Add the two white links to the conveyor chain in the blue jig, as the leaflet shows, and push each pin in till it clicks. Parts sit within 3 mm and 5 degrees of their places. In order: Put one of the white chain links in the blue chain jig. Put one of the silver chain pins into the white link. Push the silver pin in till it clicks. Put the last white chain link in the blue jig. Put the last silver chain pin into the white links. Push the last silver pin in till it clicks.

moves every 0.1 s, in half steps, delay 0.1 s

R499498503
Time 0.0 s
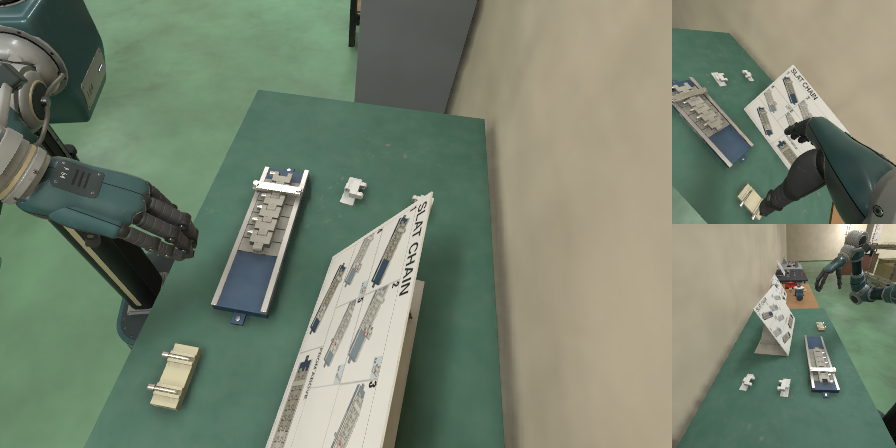C554 R445599321499600500600501510096t515488623i521606624m504606625r487607622l472604602e382618300

B502502504
B506507515
R500500504 B511514530
R502500508 B516521545
B521526557
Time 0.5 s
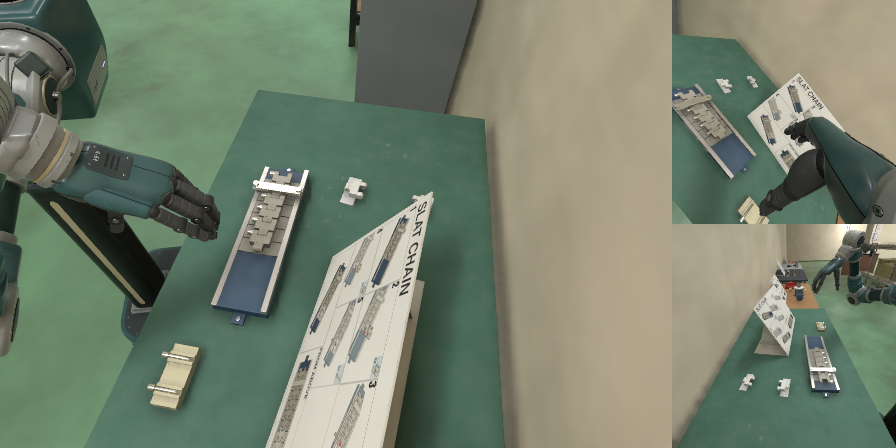C554 R453599330500600501599500516096t515488623i521606624m504606625r487607622l472604602e389618304

B524531565
B525533570
B525534572
B525534571
B524532567
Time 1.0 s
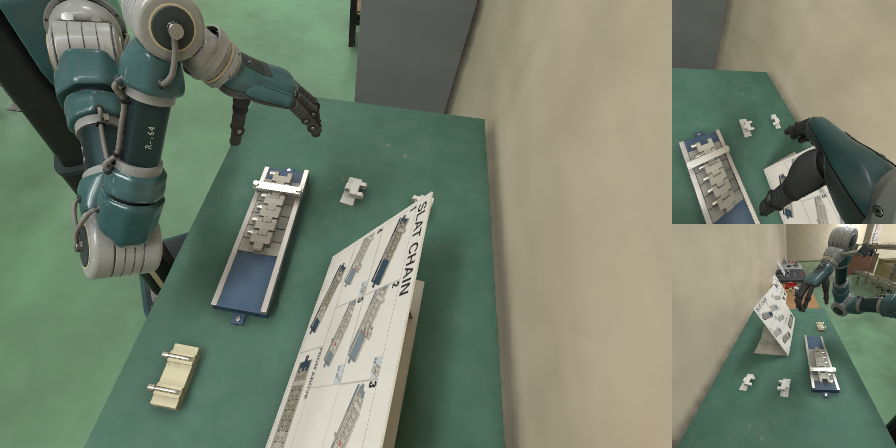C554 R484599376499600500592501540096t515488623i521606624m504606625r487607622l472604602e427618332

B521527559
B517522548
B512516534
B507509520
hold
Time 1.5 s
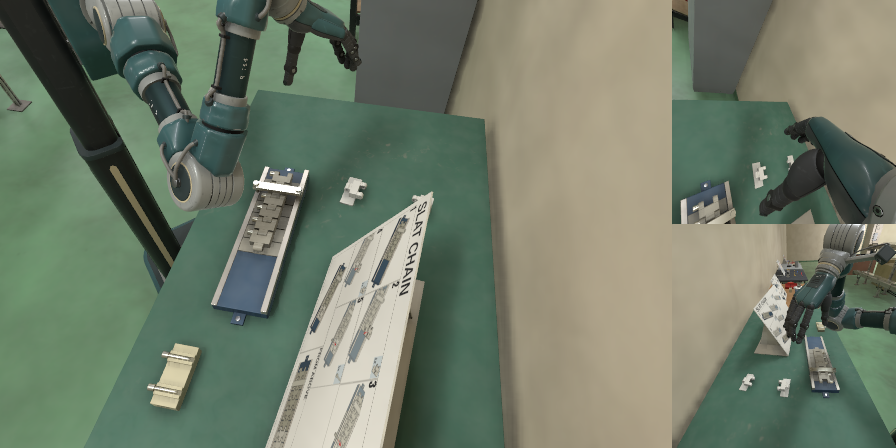C554 R497599415499600500582501557096t515488623i521606624m504606625r487607622l472604602e452619365

hold
hold
hold
hold
hold
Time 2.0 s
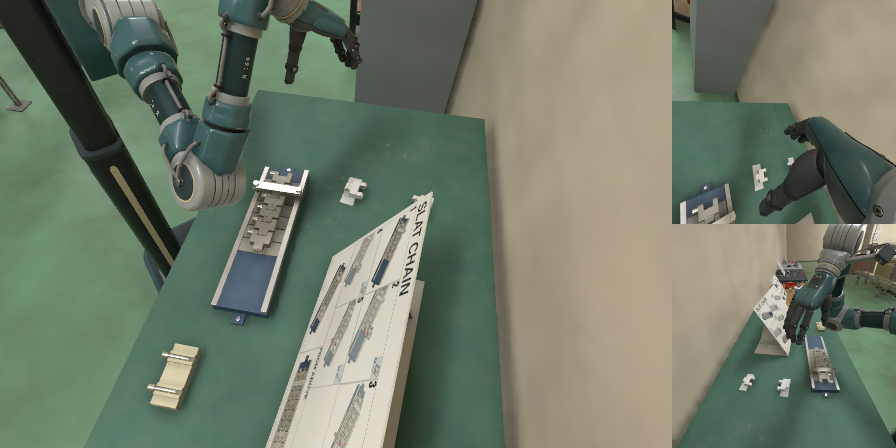C554 R497599414499600500582501557096t515488623i521606624m504606625r487607622l472604602e452618365

hold
hold
hold
Ri499500500m500496500
Ri497500500m500476497r500484501l500495502
Ri496500500m501449480r500456492l502471507
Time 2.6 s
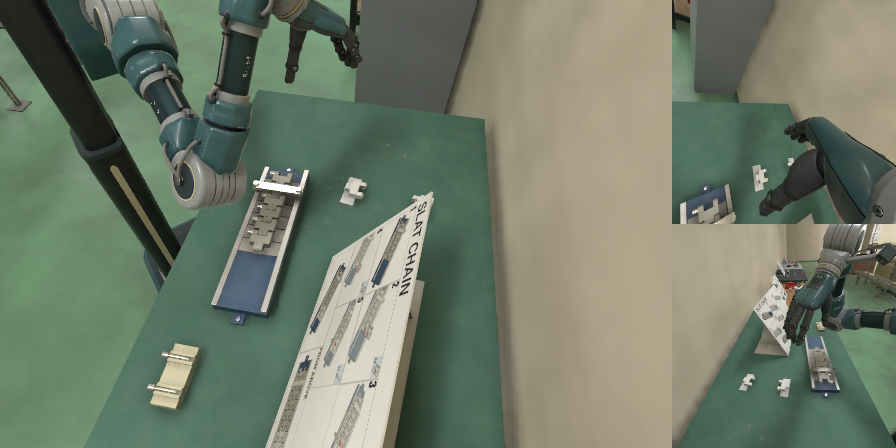C554 R497599414499600500582501557096t515488623i521606624m504604625r487606622l472604602e453618365

Ri495500500m502445456r502438465l506442491
Rm502465456r503452448l507441463
Rm501487473r502478457l505466455
Rl501492466
Rm500499495r500500495l500500489
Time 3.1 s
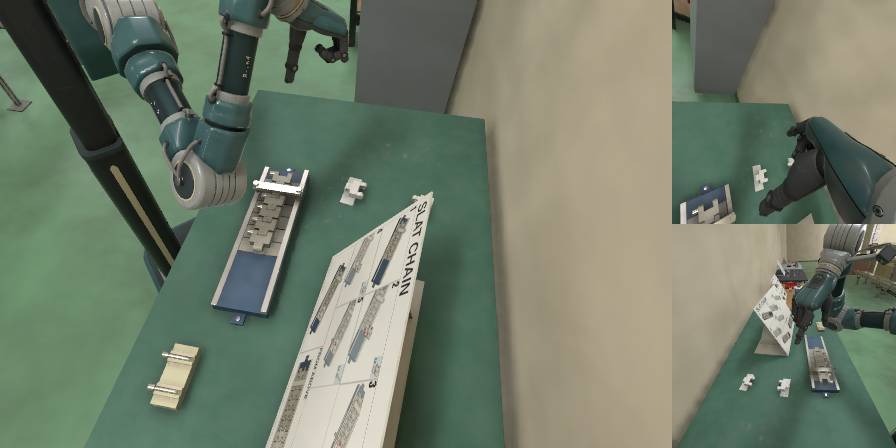C554 R497599414499600500582501557072t515488623i515605624m506544578r490540570l478538565e453618365

Rr500500498l500501495
Rr500500498l501500498
R500502500t500504501i500490502r500500497l500501498
R510510497500496500500t500510502i500484502e487506494
R524520493500492500500t500511501i500484501
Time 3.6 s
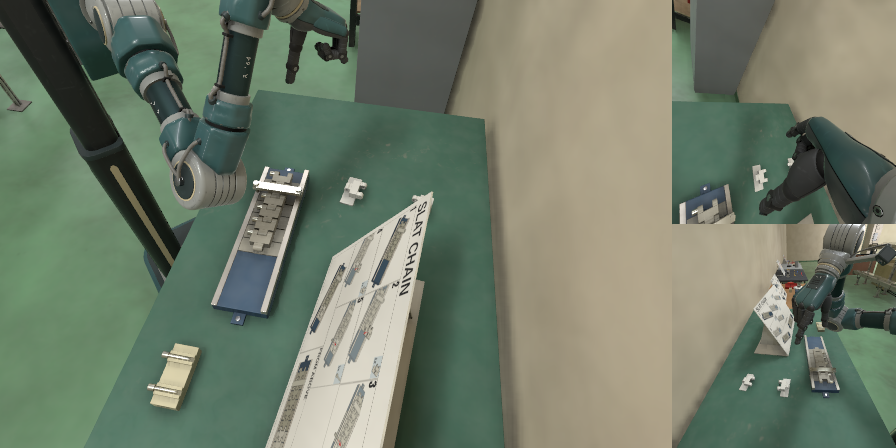C554 R498600414499600500582501558063t515492624i515596626m506544574r490540567l478539560e452619364

R540536485500486500500t500513500i500489500
R557550479499482498500t500510500i500496500
R569560474499480498500t500511500i500495500
R572562472499478498500t500503500
R572564472499476498500t500512500i501485499m500500498r500501498l501500498
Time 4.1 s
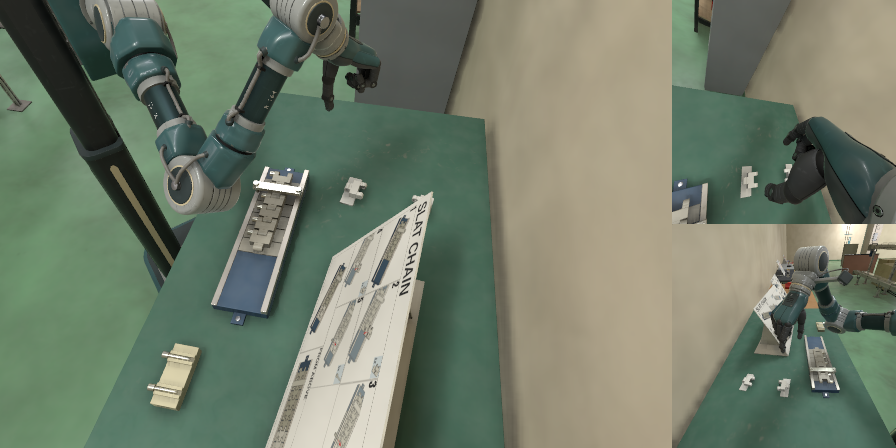C554 R515614407499600500571501571040t515508625i515584625m506544574r490540566l478539560e449623365

R572564472499476498500t500501500i500498500m501500500r500501500l501500500
R572564472501478497500t500507500i500494500m500500499r500500499
R575562473501478497500t500498500i499506500m500500501r500500501l500500501
R575562473499476498500
R570560473499478498500
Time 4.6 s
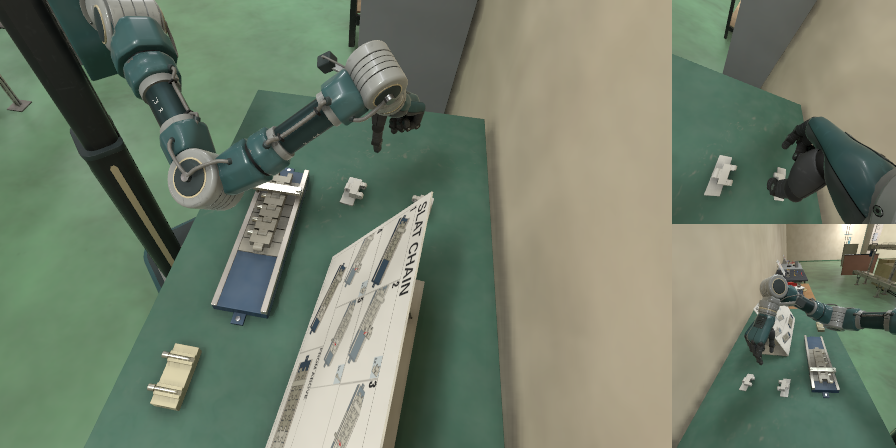C554 R533630400499600500555501583033t515513625i515579625m506544574r490540566l479539560e452620365

R559550478501482497500
R550542481501484497500
R543538483499486498500
R533534485499490498500
R526532484501492497500
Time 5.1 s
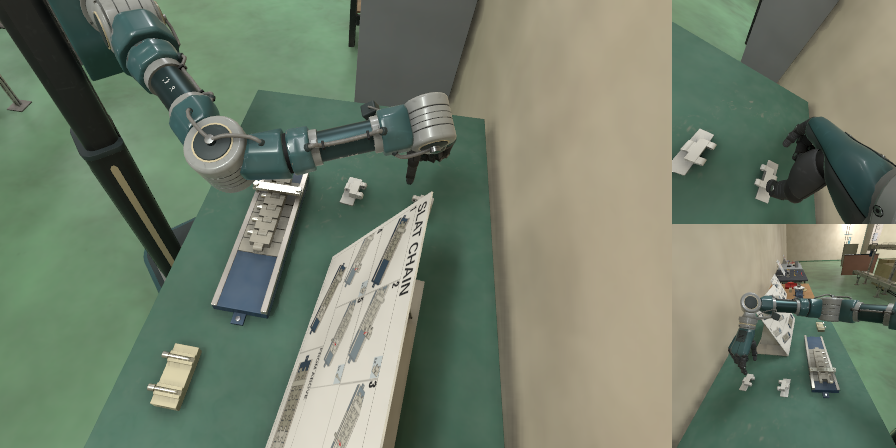C554 R549644395499600500540501592037t515511625i515582625m506544574r490540566l479539560e462605367

R521532485501492497500
R520536490499494498500e533540539
R514550496499494498500e531548540
R507552500
R500540500
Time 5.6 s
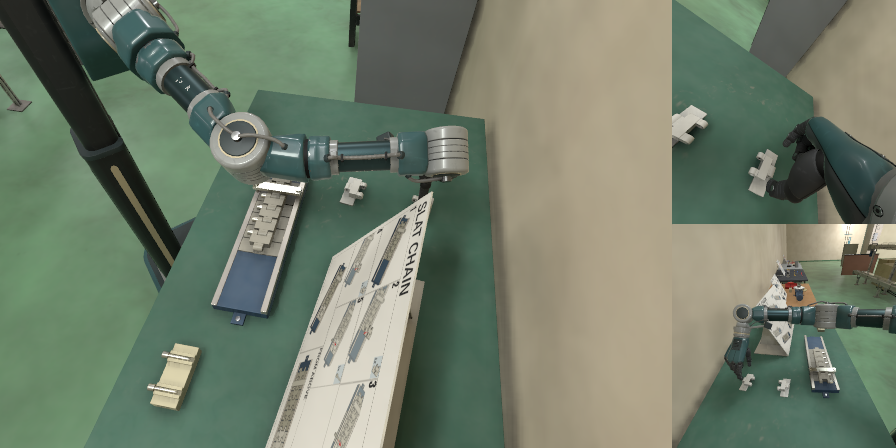C554 R555655392500600500535500594037t515511625i515582625m506544574r490540566l479539560e468610374

R496524500
hold
hold
hold
hold
R493498500
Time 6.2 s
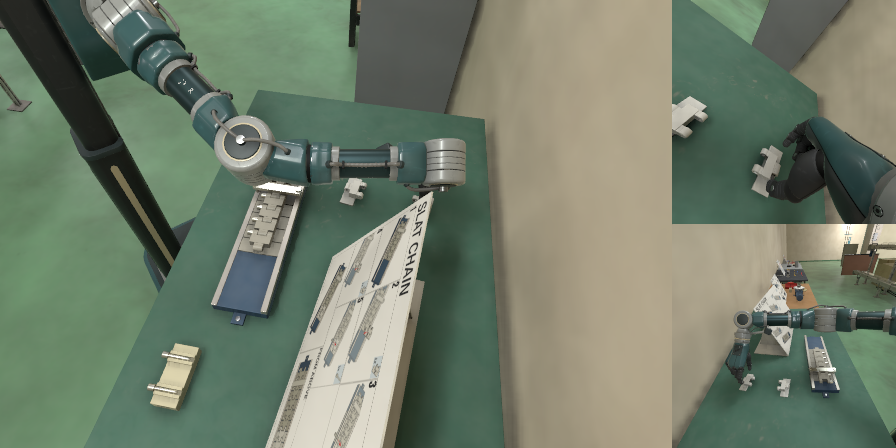C554 R555660392500600500535500594037t515511625i515582625m506544574r490540566l479539560e469613376

R491496501
R489496502
hold
hold
R496496500500500500500
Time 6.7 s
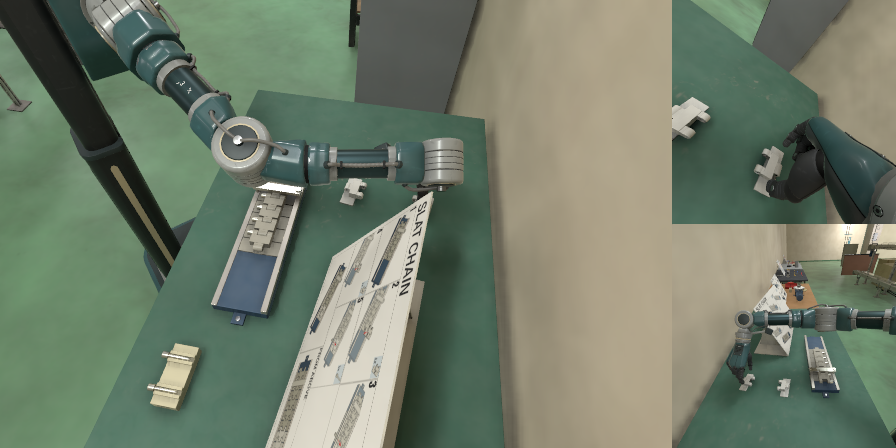C554 R554660392500600500535500594037t515511625i515582625m506544574r490540566l479539560e468613375

hold
R494504501
R495514503
R497524502
R497530502
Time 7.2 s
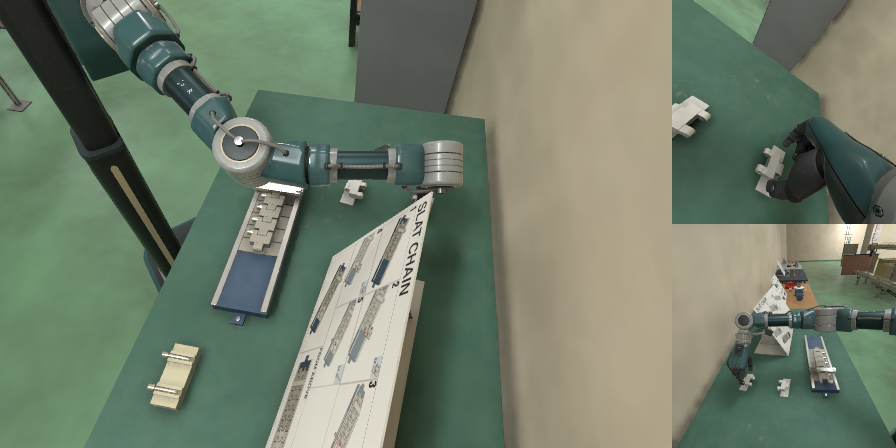C554 R554662392500600500535500594037t515511625i515582625m506544574r490540566l479539560e468614375

R496530500t500506500i500495500
R494524501
R494514501i500495500
Rt500504499i500495500
Rt500504500i500495500
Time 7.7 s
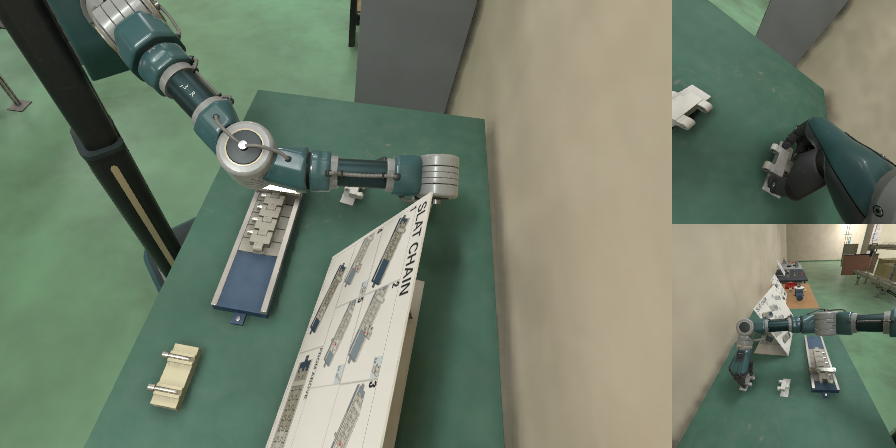C554 R554668392500600500535500594028t515517625i515576625m506544574r490540566l479539560e468617377

Ri500495500
Rt499504500i500495500
Rt500502500i501497500r500500499
Rt500507499i501493499m500500498r500500498l500500498
Rt501511498i501489498m500500497r500500497l501500497
Rm500500497r500500497
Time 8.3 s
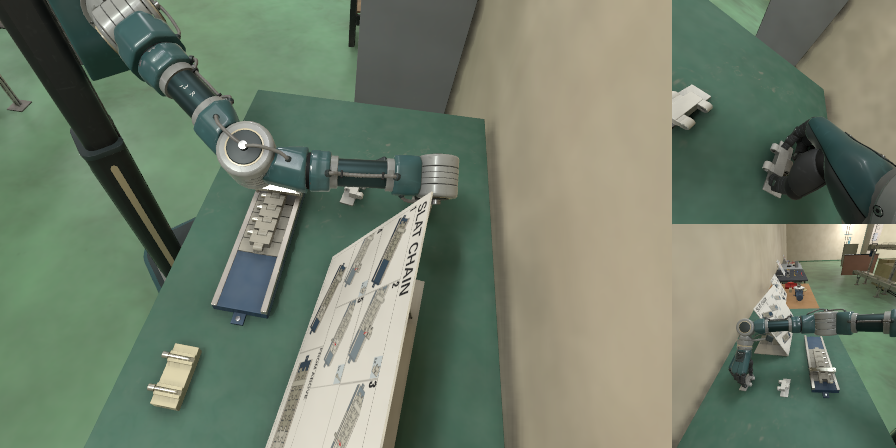C554 R554668392500600500535500594024t515519625i515573626m506544574r490540566l479539559e468617377

R496496500t501513498i501488498m500500497r500500497l501501497
R496486500m500500497r500500497e506490506
R495474503m500500497r500500497l500500498e506476506
R494460501m500500497r500500497l500500498e504464507
R494452501e506458506
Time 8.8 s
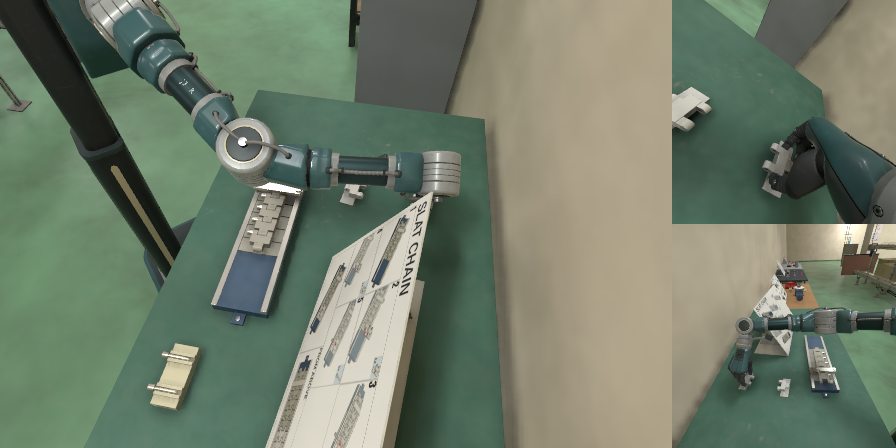C554 R555665392500600500535500594023t515521625i515573626m506544568r490540561l479540555e468612377

R494444501i502487497m500500497r500501497l500501498e505454504
R494446501e505454504
R494450501m500500497l500501498e505454504
R496450500e506456506
R496452500i501488498m500501498r500501499l500501499e506458506
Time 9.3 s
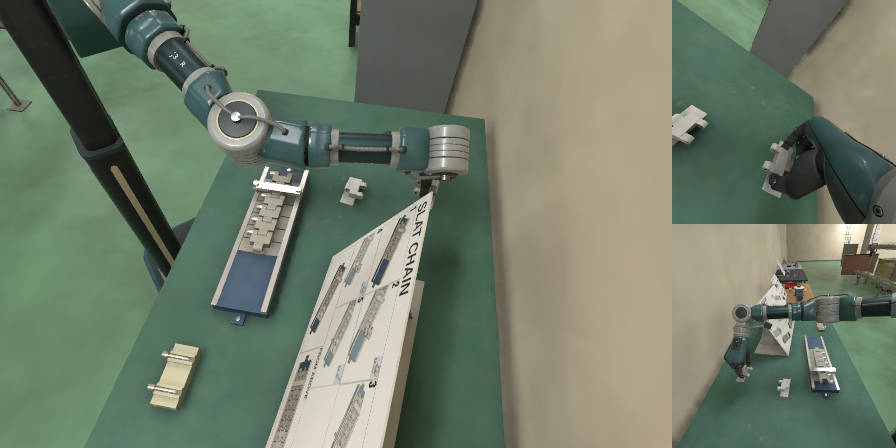C554 R554652392500600500535500594023t515520625i516572625m506544565r490541558l478541552e468601376

R494456501e506460506
R494458501e506458506
R494456501r499501499e506458506
R494452501e506458506
R494452501e506458506
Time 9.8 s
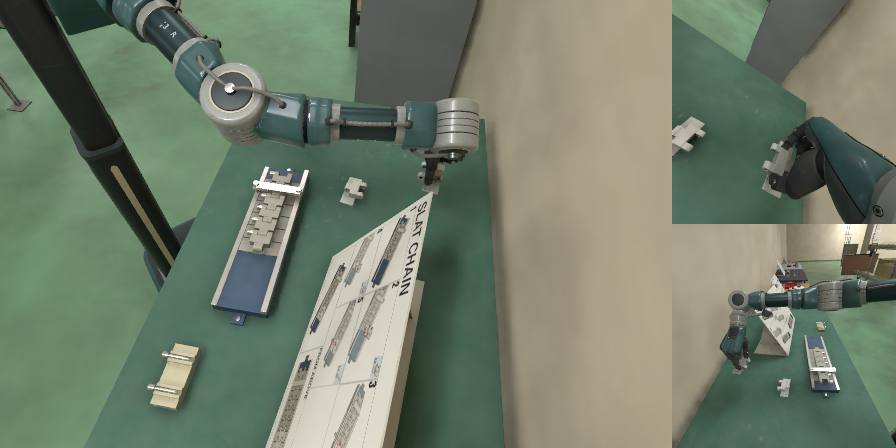C554 R555639392500600500535500594023t515520625i515572626m506545563r490542556l478542551e468587376

R494454501e506458506
R494458501e506458506
R494468501e505462509
R494480501e505480509
Re506494506
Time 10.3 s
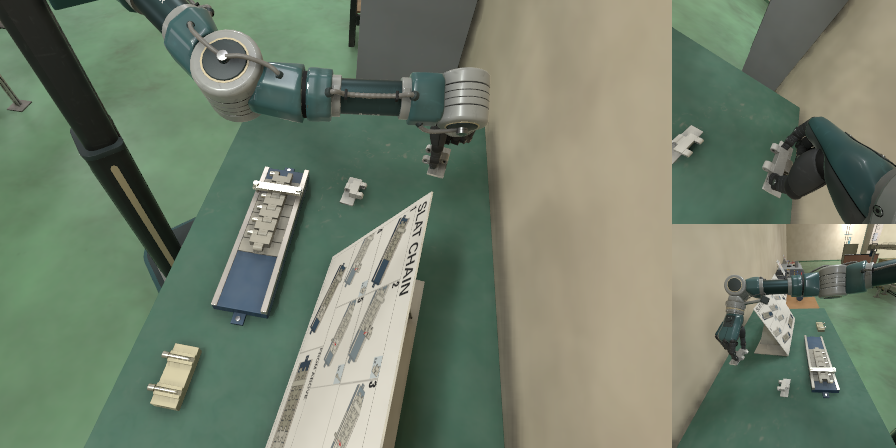C554 R554629392500600500535500594023t515520625i515572626m506545563r490542556l478542551e468577377

hold
hold
hold
hold
R494496501 B498506504
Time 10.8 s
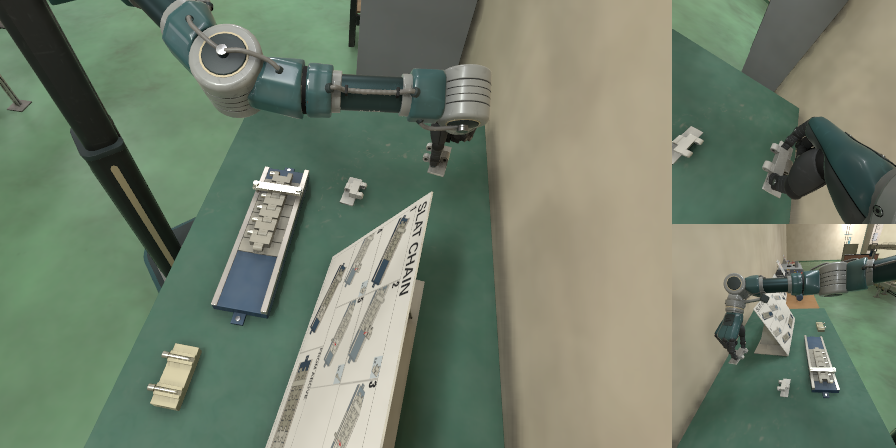C554 R555628392500600500535500594023t515520625i515572626m506545563r490542556l478542551e468577377

B495519514
B491534526
B489545533
B489546534
B491539528
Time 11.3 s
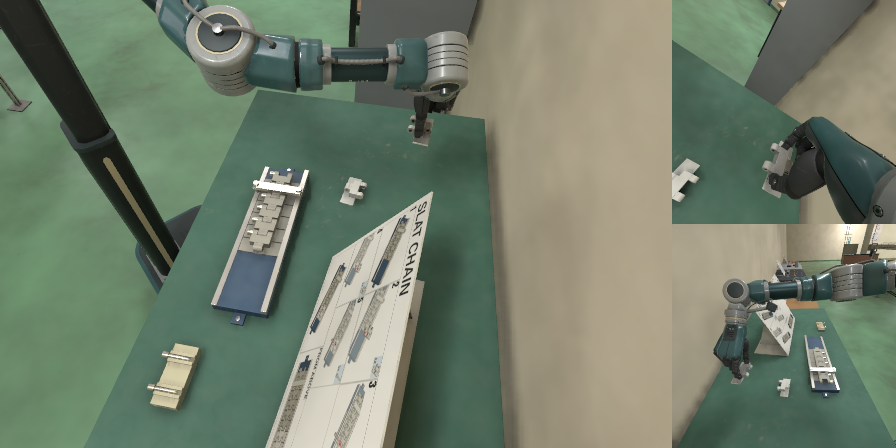C554 R547628417500600500527500596023t515520625i515572626m506545563r490542556l478542551e463576391

R498502492 B494524517
hold
R505504490503500501500
Rt502512497r500501500
hold
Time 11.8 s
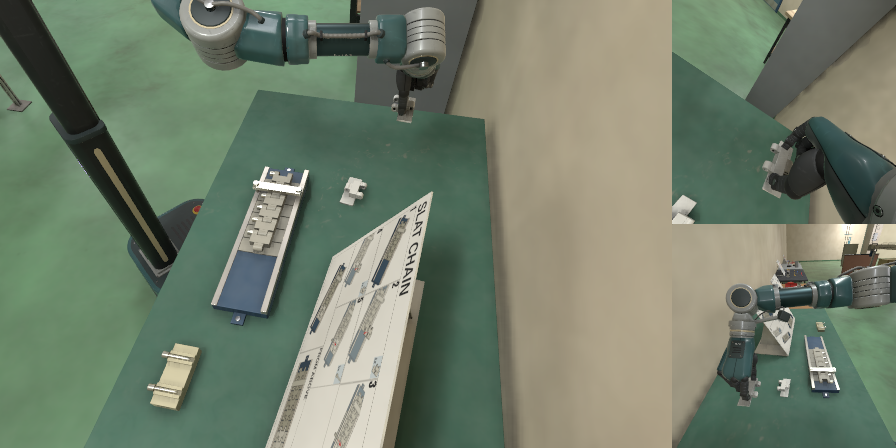C554 R543629429499600501523499597023t515520625i515572626m506545563r490542556l478542551e459577405

hold
hold
hold
hold
hold
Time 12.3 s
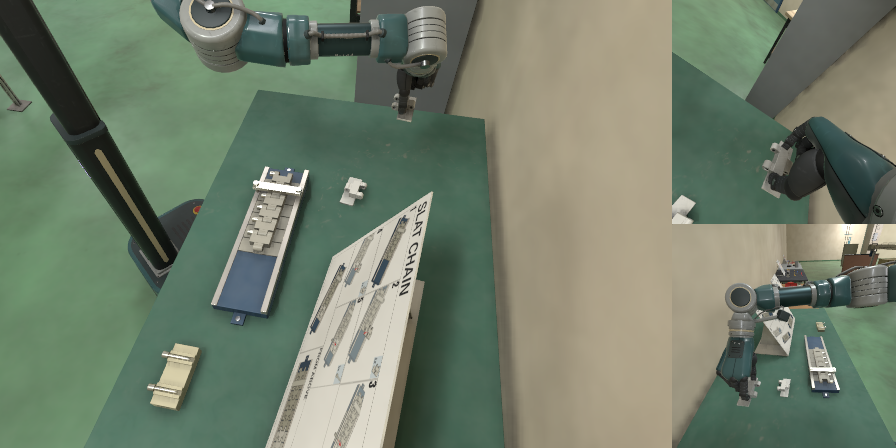C554 R542628430500600500523500597023t516520624i515572626m506545563r490543556l478542551e459577404

hold
R486500492500504500500
R476502484500510500500
R467504476500514500500e465502463
R461504470500516500500e458514462
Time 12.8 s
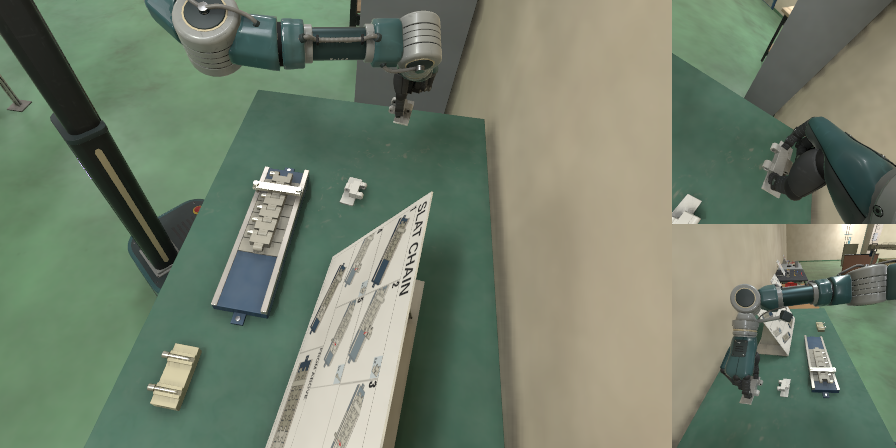C554 R540629428500600500528500596023t516520624i515572626m506545563r490543556l478542551e456576401

R458508465502520499500e448532464
R452512459502524499500e437552470
R448512452500528500500e431556474
R441510445500532500500
R437512440500534500500
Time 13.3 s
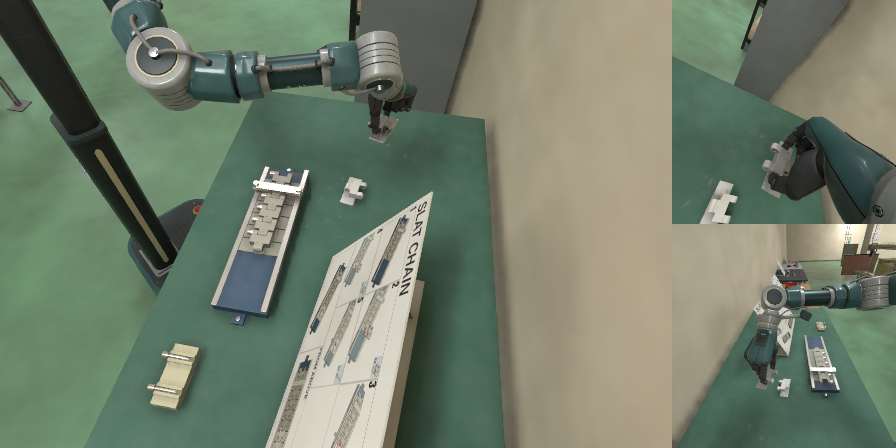C554 R528632416500600501549499587023t516520624i515572626m506545563r490543556l478542551e440586391

R435514436500536500500
R436514438500536500500
R436514438500534500500t500512498
R437514440498534501500
R437516440498534501500
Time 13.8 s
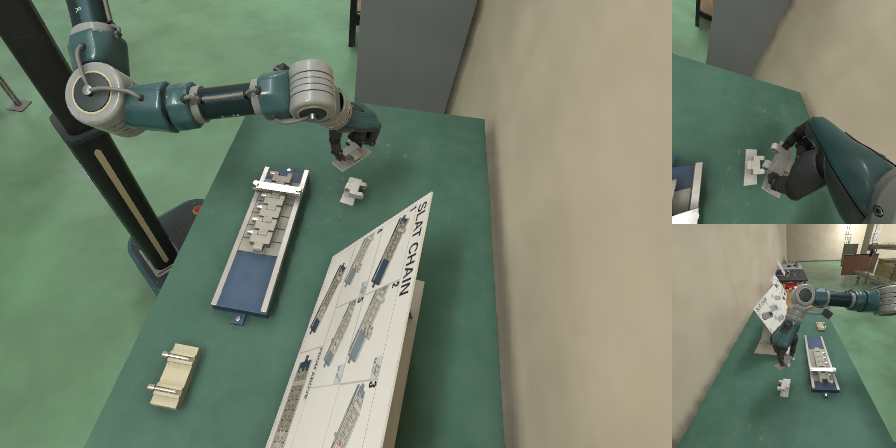C554 R509636396501600500577499564023t516520624i515572626m506545563r490543556l478542551e411597384

R437516440500534500500
R437516440501534502500
R437516440501536502500e433508501
R437516440500536500500
R437516440498534501500
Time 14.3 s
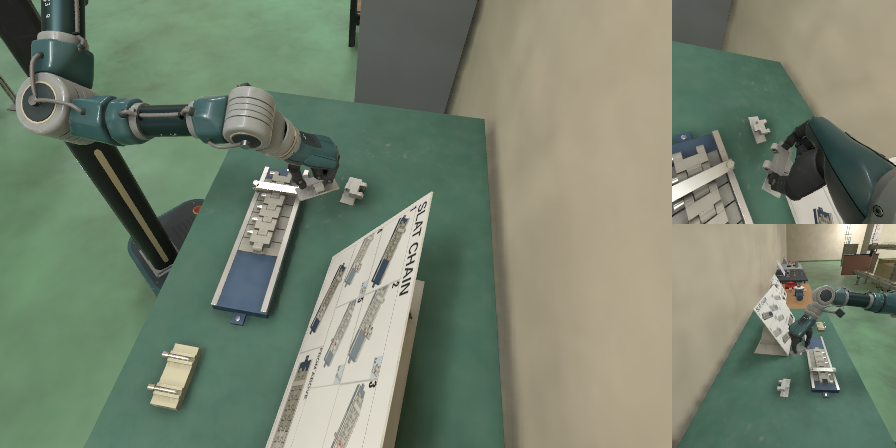C554 R492641379501600501594499535023t516520624i515572626m506545563r490543556l478542551e391601385

R439516441498534501500
R440514440500536500500
R439514439500536500500
R440516440500534500500
R441520442498534501500
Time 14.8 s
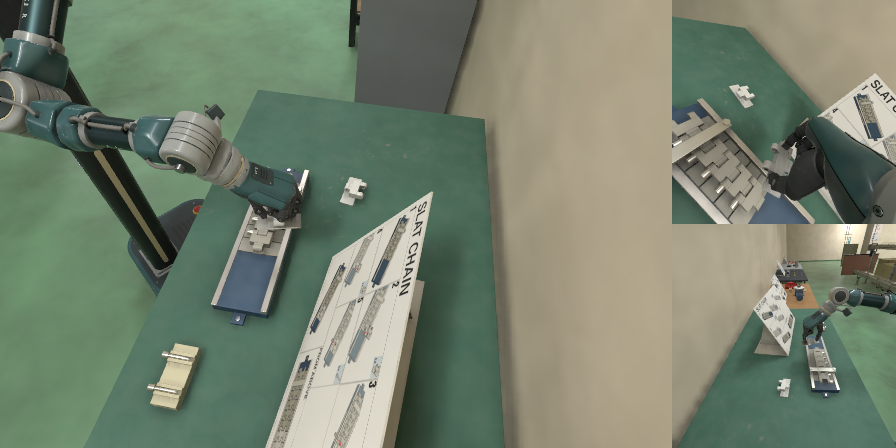C554 R477645364501600501600499505023t516520624i515572626m506545563r490543556l478542551e378603389

R444524447498532501500
R459538459500524500500
R473548474500516500500
R488544488498508501500
R497532499
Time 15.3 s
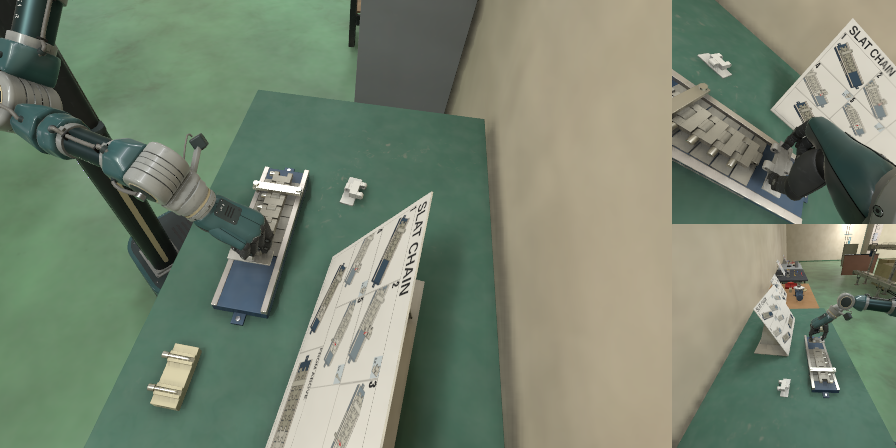C554 R465655352500600501598500483023t516520624i515572626m506545563r490543556l478542551e370606394

R500516504
hold
hold
R499498503
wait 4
R503498505
R506498506
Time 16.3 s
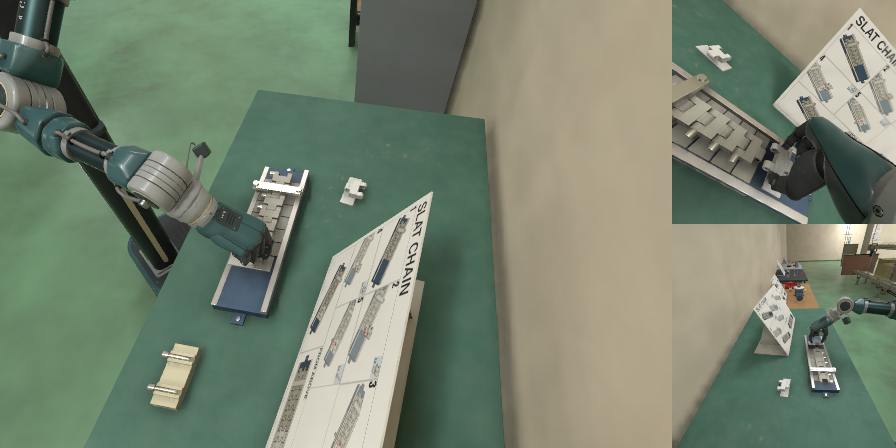C554 R465658352500600500598500482023t516520624i515572626m506545563r490543556l478542551e370608395

hold
hold
hold
R498504501498500501500
R497508499495500503500
R497512499
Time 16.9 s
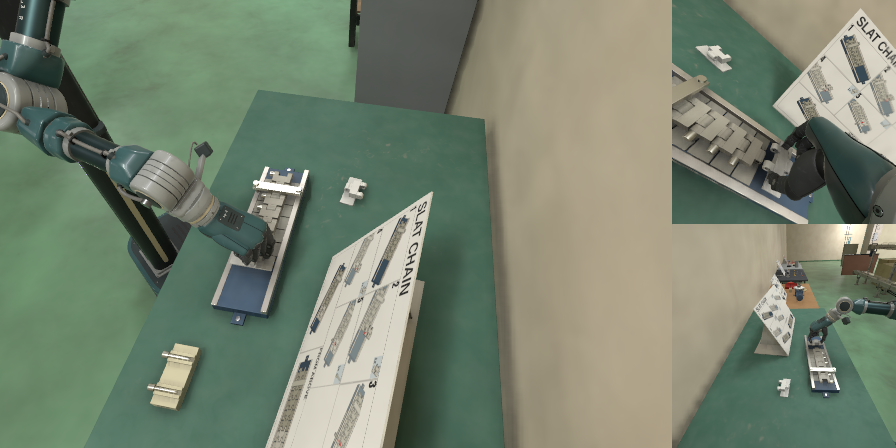C554 R466659352499600499598500483023t516520624i515572626m506545563r490543556l478542551e370608395

R498514501496500500500
R500514504
R501510506
R501506506
R500504507
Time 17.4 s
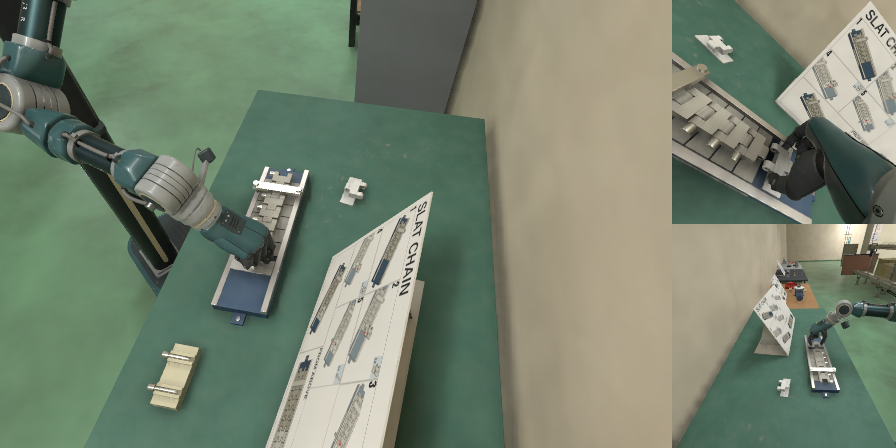C554 R466662352499600497598501483023t516520624i515572626m506545563r490543556l478542551e371609396

R500502512t499512498i501487497
R503500517
R503502517
R503504512
R501502509
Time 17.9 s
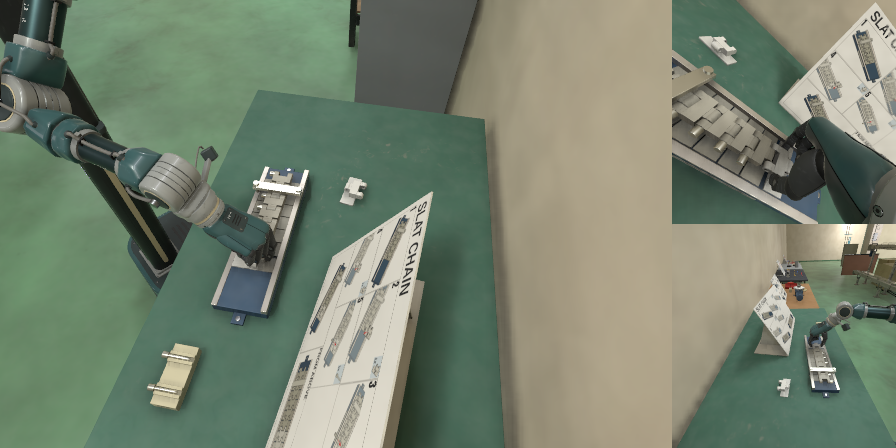C554 R466663354499600496598501483023t515520624i515572625m506545563r490543556l478542551e370610397

hold
hold
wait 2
Rt501506499i501494499
R499498503t500499500i500499500
Ri500501500
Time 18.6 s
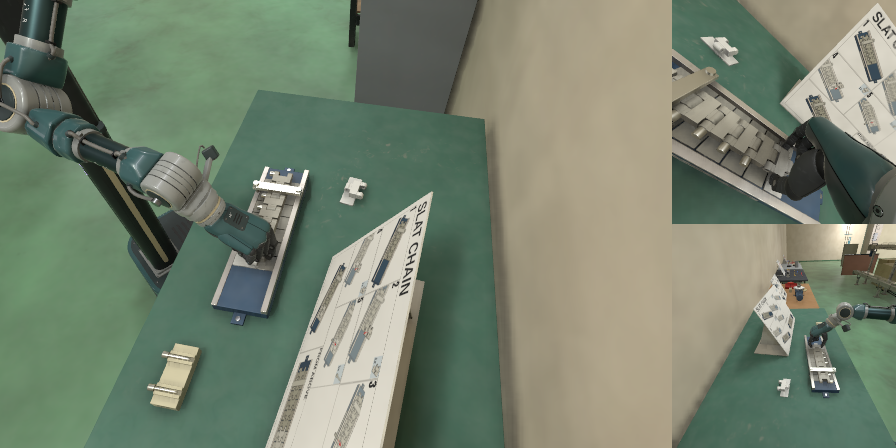C554 R466663355499600497598501483024t515519624i515573625m506545563r490543556l478542551e370610397

R501496502t500498500i500501500
R499484503t500498500i500502500
R498470501500502500500t500497500i500503500
R493456493503510501500t500495500i500506500m500499504r500498503l501498502
R487450482504518500500t501504500i501496500m500499511r500497510l501497508
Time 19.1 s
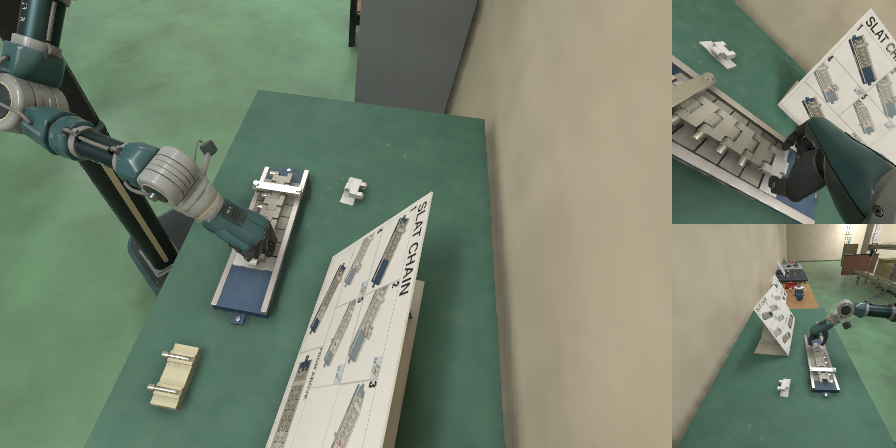C554 R465657354498600497598501479030t514515624i514577625m506544564r490543557l478541552e369608396

R480464475506526499500t501511500i501493500m500499511
R475486466508534498500t500507500i500494500
R473498463507536496500t500506499i500495499m500500501r500500501
R473500463507536496500t500501500i500498500m500500501r500500501
R473498463507536496500t500503500i500495500
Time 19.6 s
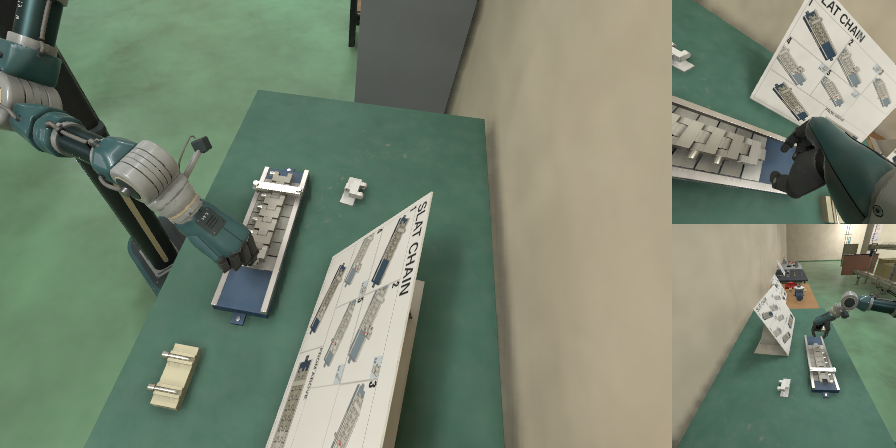C554 R459653345502600504587500451017t515524624i515570625m506543574r490540566l479539559e367609398

R472498461507536496500
R470500462507536496500t500499500i500499500
R471500464506538494500t500505499i500495499m500500499r500500499
R471498464505538492500t500501500i500499500m500501500
R472498466505536492500t500502500i500497500
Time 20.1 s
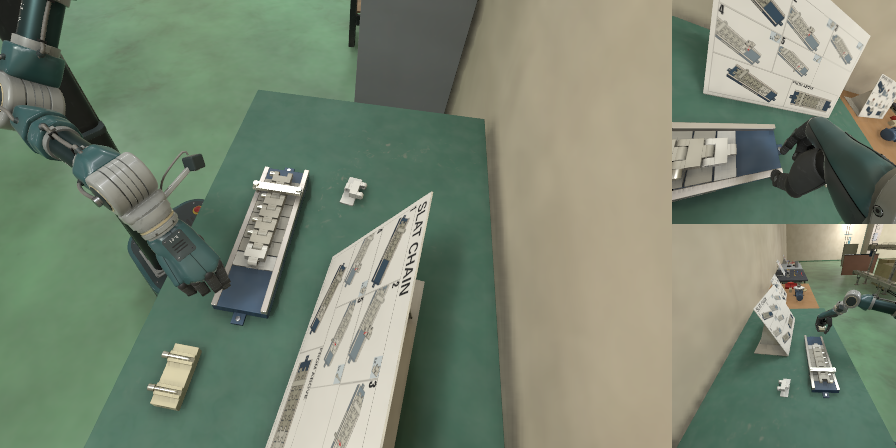C554 R451653334510599509565500424011t515528624i515565625m506543574r490540566l479539559e367612401

R471500464505536492500t500505499i501494499m500500498r500501498l500501499
R471500464505536492500t500499500i500499500m499500500r500500501l500500501
R471500464503536493500t500500501i500502500r500500501l500500501
R471498464503536493500m500500501
R472498466502536492500i499503500
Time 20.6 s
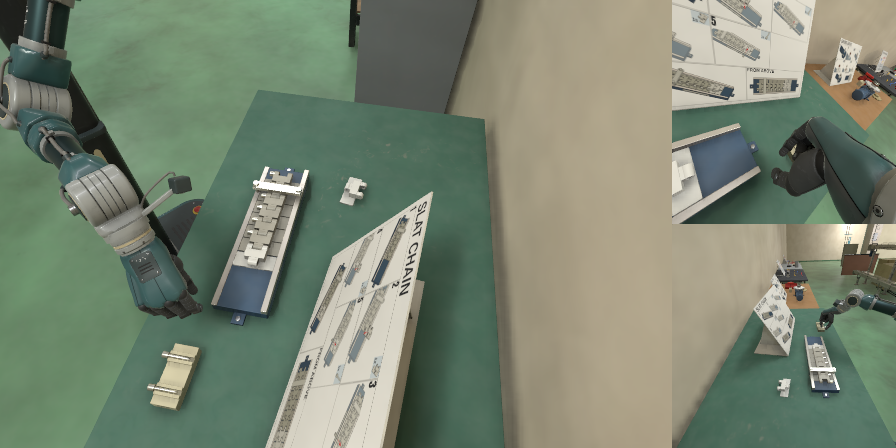C554 R443653323520598508536501407011t515528625i516564625m506544574r490540566l478539560e368614403

R472498466502536492500
R471500464500536493500
R472498466499536491500
R472498466499536491500
R473500467499536491500
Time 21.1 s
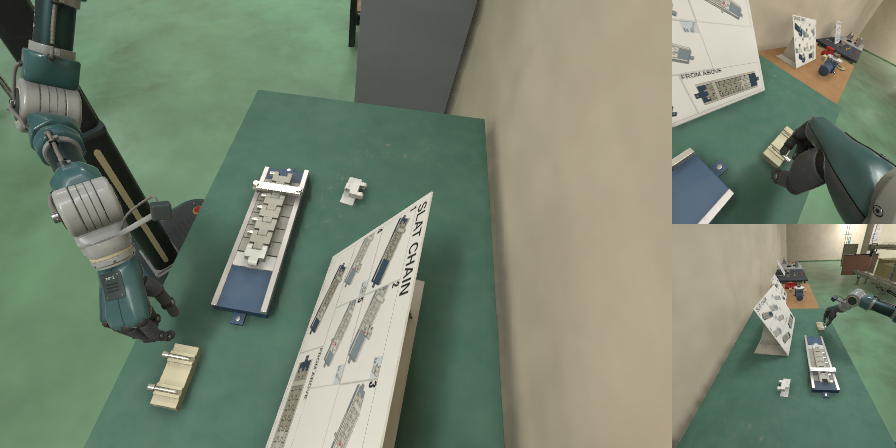C554 R436653313530595501503500400012t515528625i515566625m506544574r490540566l478539560e372617405

R475510471500534493500
R480522475499528494500
R488526484498516497500
R495526496
R499516503
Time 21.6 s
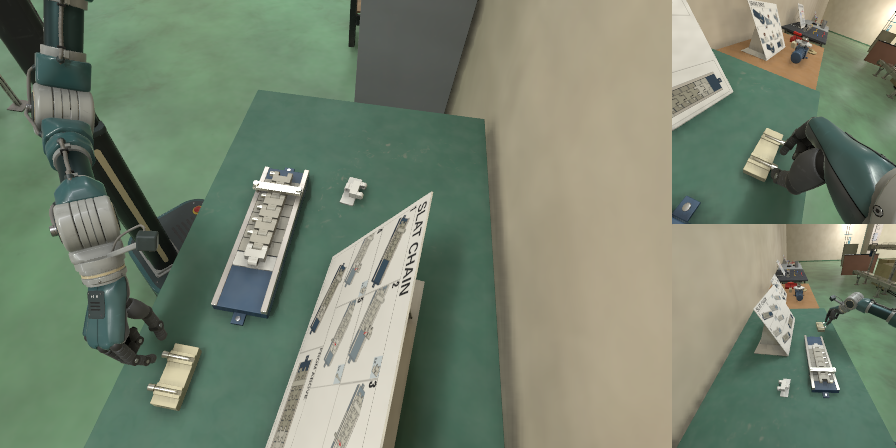C554 R431658306534594494483500402012t515528625i515566625m506544574r490540566l478539560e376619406

hold
hold
hold
R499498503500502500500
hold
hold
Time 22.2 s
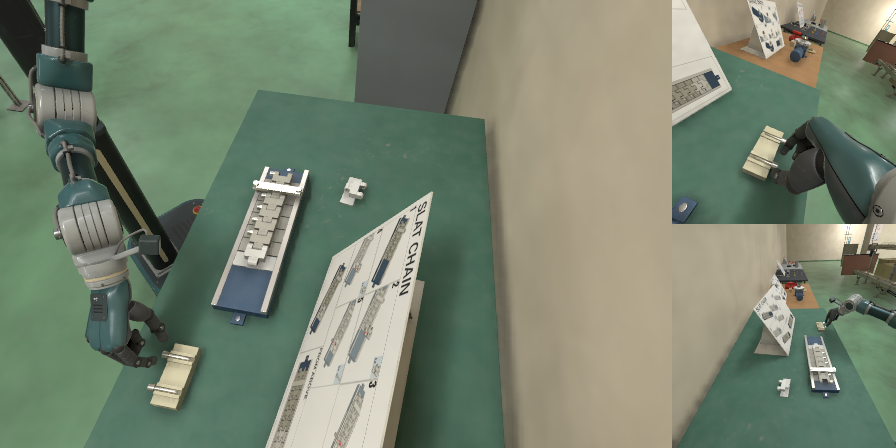C554 R431659306534594494482500402012t515528625i515566625m506544574r490540566l478539560e377620407

R499508503
R499518503
R501524502
R501524502t500505499i500498500
R502520503t500507499i500496500
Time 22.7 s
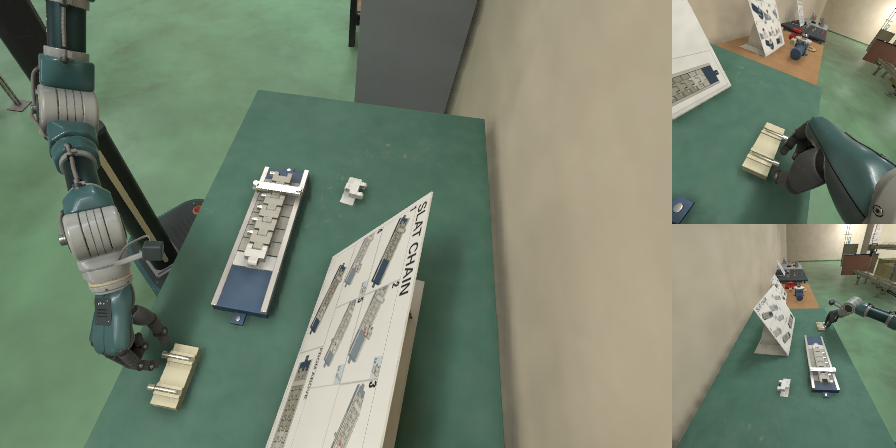C554 R431664306534594494482500402011t515529625i515565625m506544574r490540566l478539560e378620407

R504514502t500506500
Rt500504500i501496500
Rt500503500i501496500
Rt500504500i501496500
Rt500499500i500496500
